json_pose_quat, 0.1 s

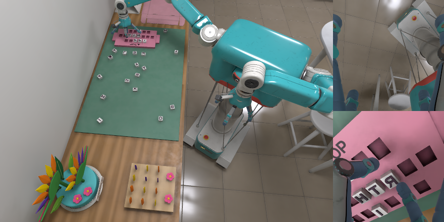R 139 -810 57, 1 1 -100, -77 -64 -1, 34, tips 0 -24 123, 94 0 110, 0 24 123, -90 0 114. L 417 34 271, 0 0 -100, 0 -100 0, 126, tips 0 73 123, 73 0 123, 0 -73 123, -73 0 123. Base. Camera 929 49 983, -42 -28 -86, -58 82 2
{"right": {"position": [0.139, -0.810, 0.057], "rotation": [0.004, -0.906, 0.424, -0.001], "gripper": 0.034, "thumb": [0.000, -0.024, 0.123], "index": [0.094, 0.000, 0.110], "middle": [0.000, 0.024, 0.123], "ring": [-0.090, 0.000, 0.114]}, "left": {"position": [0.417, 0.034, 0.271], "rotation": [0.000, -1.000, 0.000, 0.001], "gripper": 0.126, "thumb": [0.000, 0.073, 0.123], "index": [0.073, 0.000, 0.123], "middle": [0.000, -0.073, 0.123], "ring": [-0.073, 0.000, 0.123]}, "base": [0.000, 0.000, 0.000]}

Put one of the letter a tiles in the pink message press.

{"right": {"position": [0.189, -0.809, 0.058], "rotation": [0.001, -0.956, 0.294, -0.003], "gripper": 0.035, "index": [0.096, 0.000, 0.108], "ring": [-0.093, 0.000, 0.111]}, "left": {"rotation": [0.000, -1.000, 0.000, 0.002]}}
